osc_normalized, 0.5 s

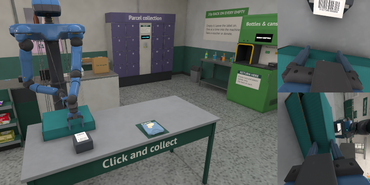R 405 36 127, 85 19 -50, 51 -1 86, 45. L 646 48 73, 23 0 -97, -2 -100 0, 90. Base. Camera 2018 -93 830, -84 43 -34, 46 89 -1

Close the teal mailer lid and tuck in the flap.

[-0.004, -0.002, 0.000, 0.000, 0.081, 0.003, 0.05, 0.000, 0.000, 0.000, 0.000, 0.000, 0.000, -0.91, 0.000, 0.000, 0.000]
